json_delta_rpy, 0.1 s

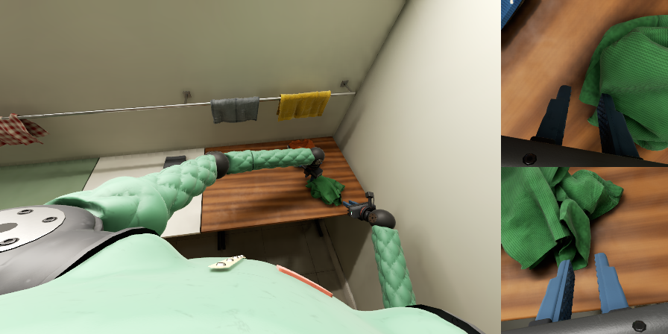R 611 -398 66, 64 24 -73, 41 -91 6, 23. L 744 -200 40, 4 -13 -99, -67 -74 7, 28. Base. Camera 132 13 895, 57 14 -81, 24 -97 0

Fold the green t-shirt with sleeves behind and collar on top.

{"right": {"position": {"x": 0.5, "y": 1.0, "z": -5.4}, "rotation": {"roll": 1.3, "pitch": -0.9, "yaw": -1.0}}, "left": {"position": {"x": -0.5, "y": -0.3, "z": -2.5}}}
